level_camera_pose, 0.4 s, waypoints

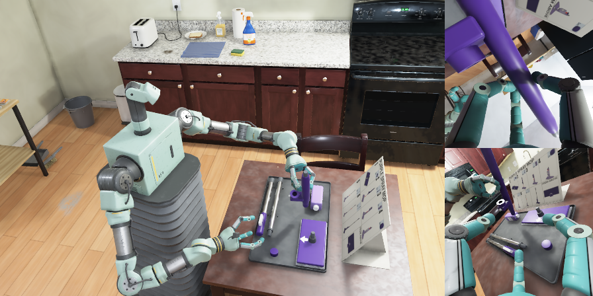R 26 1212 1061, 88 12 46, 10 89 -44, 90, tips 0 -53 146, 46 27 146, -46 27 146. L 244 1134 1209, 17 45 -88, 98 -16 10, 21, tips 0 32 146, 6 -10 140, -5 -10 140. Base. Camera 2166, -5 59 80, 100 8 0
R507803515588512546510589456090t500500500i500500500m500500500 L561784552517545412598484510021t500500500i500500500m500500500 B500500500

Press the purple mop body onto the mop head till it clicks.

Ri499500500 L566779545519506402598497519026t500450465i484530476m516530478 B499500500
